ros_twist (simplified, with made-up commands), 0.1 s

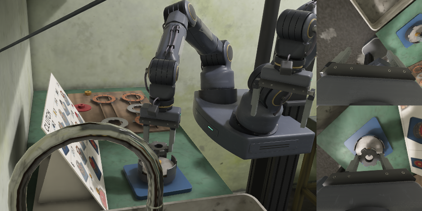R 425 234 121, 0 0 -100, 89 -45 0, 61. L 178 422 280, 0 0 -100, 71 -70 0, 110. Base. Camera 708 1115 611, -28 -89 -37, -96 28 6

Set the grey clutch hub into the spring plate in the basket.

right_twist: {linear: {x: 0.004, y: -0.001, z: -0.083}, angular: {x: 0.00, y: 0.00, z: 0.00}}
right_gripper: {position: 0.052}
left_twist: {linear: {x: 0.000, y: 0.000, z: 0.000}, angular: {x: 0.00, y: 0.00, z: 0.00}}
left_gripper: {position: 0.110}
cmd_vel: {linear: {x: 0.000, y: 0.000}, angular: {z: 0.00}}
